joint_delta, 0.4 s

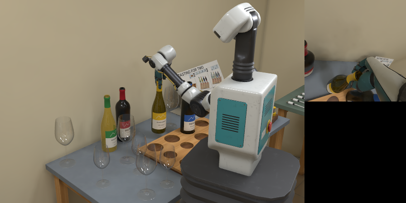R joints 47 27 78 -3 -96 35, 569 -501 305, 0 0 -100, 64 -77 0, 20, tips 15 29 126, 22 65 126, 2 63 125, -10 40 66, -22 39 60. Torso joints 403. Base. Camera -313 1111 989, 46 -80 -39, -87 -50 0

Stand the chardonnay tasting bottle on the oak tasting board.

R344638738727453497485t500530490i499485495m502487494r500500500l500500500 B500500500
